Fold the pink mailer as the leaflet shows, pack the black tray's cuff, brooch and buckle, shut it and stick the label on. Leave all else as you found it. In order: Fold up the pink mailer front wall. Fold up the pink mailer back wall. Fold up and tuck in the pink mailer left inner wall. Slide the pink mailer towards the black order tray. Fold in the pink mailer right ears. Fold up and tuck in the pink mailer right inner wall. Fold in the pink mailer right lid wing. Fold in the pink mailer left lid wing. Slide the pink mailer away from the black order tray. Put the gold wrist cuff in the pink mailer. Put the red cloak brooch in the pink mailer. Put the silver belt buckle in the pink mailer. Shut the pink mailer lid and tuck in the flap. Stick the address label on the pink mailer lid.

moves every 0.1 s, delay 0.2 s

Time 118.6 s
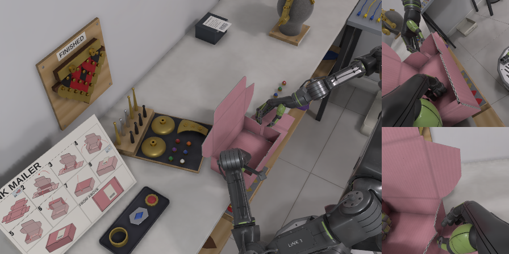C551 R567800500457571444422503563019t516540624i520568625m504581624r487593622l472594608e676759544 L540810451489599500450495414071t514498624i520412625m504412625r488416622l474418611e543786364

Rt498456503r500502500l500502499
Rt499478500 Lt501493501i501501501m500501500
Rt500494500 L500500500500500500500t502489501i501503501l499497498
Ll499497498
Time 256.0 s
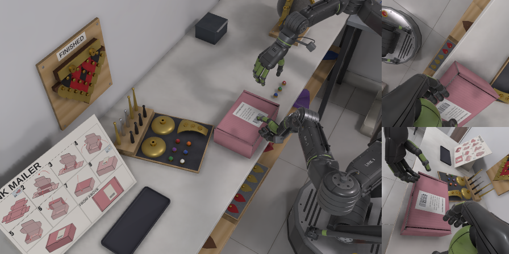C551 R571771532505600503416505445062t515508624i521585625m504586625r488586622l473588609e650725590 L560782481440533573472406519047t515484624i521422626m504422626r488422622l473420609e590727382

L491470460500501500500
L495481476
hold
hold
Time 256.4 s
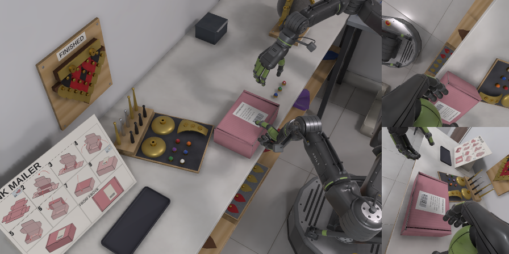C551 R571771532504600503416505445062t515508624i521585625m504586625r488586622l473588609e650725590 L555769464440532573472406518057t515489624i521417626m504417625r488417622l473415609e604734368

hold
hold
hold
hold
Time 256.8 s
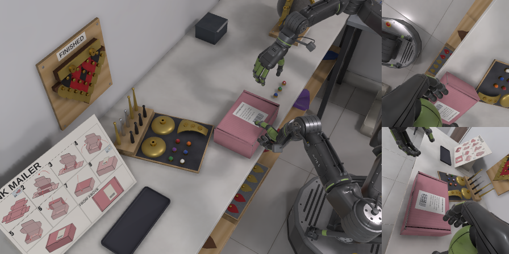C551 R571771532505600503416505445062t515508624i521585625m504586625r488586622l473588609e650725590 L555769464440533573472406519057t515489624i521417626m504417625r488417622l473415609e605735368

hold
hold
hold
hold
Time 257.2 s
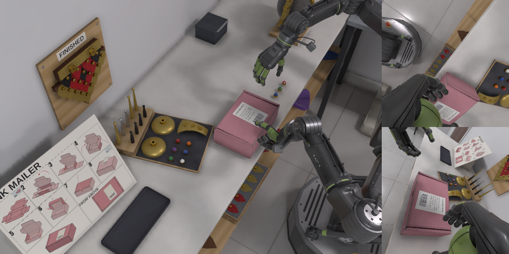C551 R571771532505600503416505445062t515508624i521585625m504586625r488586622l473588609e650725590 L555769464440533573472406519057t515489624i521417626m504417625r488417622l473415609e605735367

hold
hold
hold
hold
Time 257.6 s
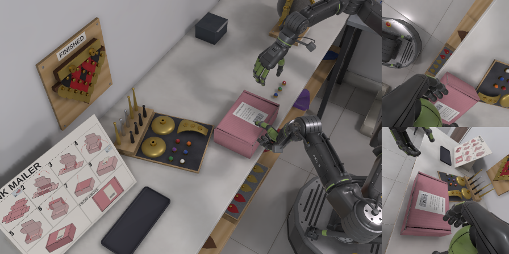C551 R571771532505600503416505445062t515508624i521585625m504586625r488586622l473588609e650725590 L555769464440533573472406519057t515489624i521417626m504417625r488417622l473415609e605735367

done
